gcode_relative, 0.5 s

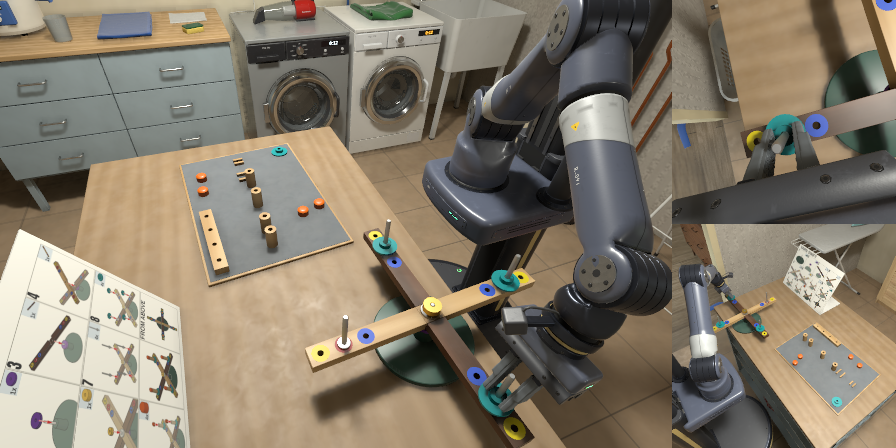R 391 506 115, 37 2 -93, 5 -100 0, 22. Base. Camera 696 637 636, -26 -69 -67, -94 34 2

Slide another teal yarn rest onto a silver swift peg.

G91 G1 X0.2 Y-0.3 Z-1.3 A0.0 B0.0 C0.0 S0.4
